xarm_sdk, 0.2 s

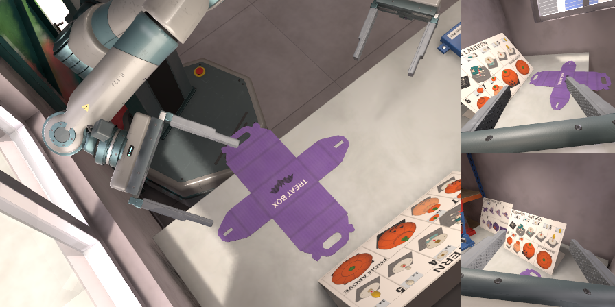R 550 -397 418, 92 22 -32, 16 -97 -20, 128. L 671 63 212, 6 -96 -29, -100 -3 -8, 112. Camera 810 -578 1200, -31 27 -91, 86 49 -15
right.set_servo_cartesian([550.3, -396.8, 417.8, -147.7, -68.0, -20.8])
right.set_gripper_position(850)
left.set_servo_cartesian([670.8, 62.6, 211.8, -164.9, -72.6, -102.5])
left.set_gripper_position(744)

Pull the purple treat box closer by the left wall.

right.set_servo_cartesian([586.9, -361.9, 379.9, -157.3, -68.2, -0.4])
left.set_servo_cartesian([660.6, 27.7, 194.8, -167.5, -68.8, -104.0])
